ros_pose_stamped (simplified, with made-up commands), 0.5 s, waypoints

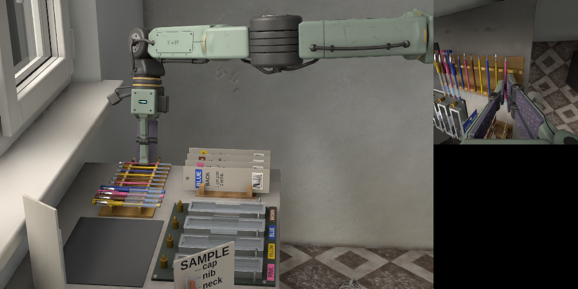R 863 52 28, -7 34 -94, 19 -92 -34, 3. Base. Camera 314 1298 633, 27 -88 -39, -96 -30 0
pose: {position: {x: 0.8632, y: 0.0522, z: 0.0282}, orientation: {x: -0.979, y: -0.102, z: 0.015, w: 0.175}}
gripper: {position: 0.0030}
base: {forward: 0.0000, left: 0.0000, turn_left: 0.000}

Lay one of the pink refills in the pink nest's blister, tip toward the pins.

pose: {position: {x: 0.8345, y: 0.0872, z: 0.0739}, orientation: {x: -0.982, y: -0.105, z: 0.017, w: 0.155}}
gripper: {position: 0.0000}
